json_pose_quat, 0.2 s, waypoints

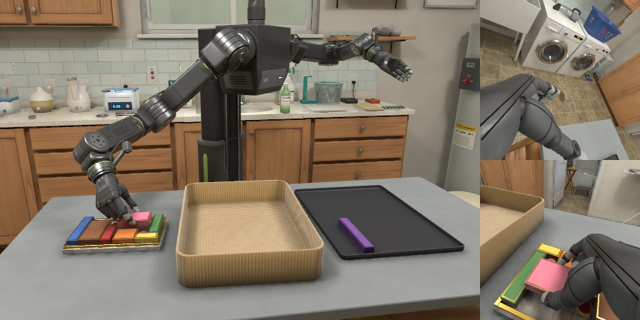R 103 -681 849, 46 34 -82, 59 -81 -1, 28, tips 12 11 105, 12 68 106, 5 36 59, -8 35 52, -18 33 48. L 509 195 1155, 41 -85 -33, -78 -52 36, 81, tips 13 10 103, 18 -89 104, 3 -89 105, -11 -90 102, -24 -88 86. Base. Camera 728 -1222 1221, -50 82 -29, 85 52 -1
{"right": {"position": [0.103, -0.681, 0.849], "rotation": [0.095, -0.909, -0.293, -0.281], "gripper": 0.028, "thumb": [0.012, 0.011, 0.105], "index": [0.012, 0.068, 0.106], "middle": [0.005, 0.036, 0.059], "ring": [-0.008, 0.035, 0.052], "little": [-0.018, 0.033, 0.048]}, "left": {"position": [0.509, 0.195, 1.155], "rotation": [0.395, 0.763, -0.290, 0.422], "gripper": 0.081, "thumb": [0.013, 0.010, 0.103], "index": [0.018, -0.089, 0.104], "middle": [0.003, -0.089, 0.105], "ring": [-0.011, -0.090, 0.102], "little": [-0.024, -0.088, 0.086]}, "base": [0.000, 0.000, 0.000]}

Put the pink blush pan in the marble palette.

{"right": {"position": [0.104, -0.681, 0.843], "rotation": [0.093, -0.909, -0.294, -0.281], "gripper": 0.014, "thumb": [0.012, 0.014, 0.105], "index": [0.013, 0.066, 0.106], "middle": [0.005, 0.036, 0.060]}}
